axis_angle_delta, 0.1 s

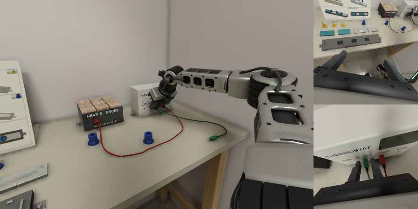R 513 -586 51, 61 -20 -77, -31 -95 0, 29. L 275 192 226, 56 -47 -68, -66 -75 -3, 110. Base. Head -52 20. Camera 98 -73 296, 58 -74 -34, -78 -62 0

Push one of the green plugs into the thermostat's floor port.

right position: -0.1 -0.1 0.0; rotation: -0.65 -0.71 -0.27 0.1; gripper: 3.6
left position: 0.0 0.0 0.0
base: 0.0 0.0 0.0
head: 0.1 0.0
